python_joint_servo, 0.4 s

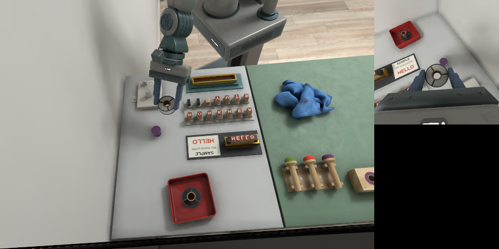R joints -50 25 -14 118 113 8 67, 504 370 105, 47 44 -76, 68 -74 0, 55. Torso joints 452. Base. Camera 600 735 660, -18 -43 -89, -87 49 -6
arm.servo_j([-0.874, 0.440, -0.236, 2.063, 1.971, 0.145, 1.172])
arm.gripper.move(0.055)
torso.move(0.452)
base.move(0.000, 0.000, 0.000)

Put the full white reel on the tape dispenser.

arm.servo_j([-0.887, 0.400, -0.436, 2.189, 2.114, 0.240, 1.024])
arm.gripper.move(0.050)
